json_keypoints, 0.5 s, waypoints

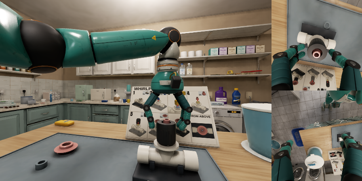R 320 -301 493, 1 0 -100, 0 100 0, 126, tips 0 -75 146, 12 74 147, -12 74 147. L 538 61 154, 1 1 -100, -30 95 1, 65, tips 0 42 146, 12 -40 147, -12 -40 147. Base. Head 20 1. Camera 193 31 255, 94 34 -2, 34 -94 0
{"right": {"points": [319.3, -301.0, 613.0, 320.0, -373.7, 492.8, 320.3, -227.6, 493.2], "thumb": [0.0, -74.9, 145.6], "index": [11.5, 73.6, 146.7], "middle": [-11.5, 73.6, 146.7]}, "left": {"points": [537.4, 60.5, 273.6, 525.5, 101.8, 153.9, 551.0, 21.1, 153.4], "thumb": [0.0, 41.7, 145.9], "index": [11.5, -39.9, 146.7], "middle": [-11.5, -40.0, 146.8]}, "base": [0.0, 0.0, 0.000], "head": [0.347, 0.020]}

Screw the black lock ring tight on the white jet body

{"right": {"points": [319.4, -300.9, 613.0, 320.2, -373.6, 492.7, 320.4, -227.5, 493.2]}, "left": {"points": [537.2, 60.2, 273.5, 534.9, 86.8, 153.7, 541.5, 35.2, 153.4], "thumb": [0.0, 29.3, 145.6], "index": [11.5, -28.4, 146.4], "middle": [-11.5, -28.0, 146.4]}, "base": [0.0, 0.1, 0.000], "head": [0.344, 0.020]}
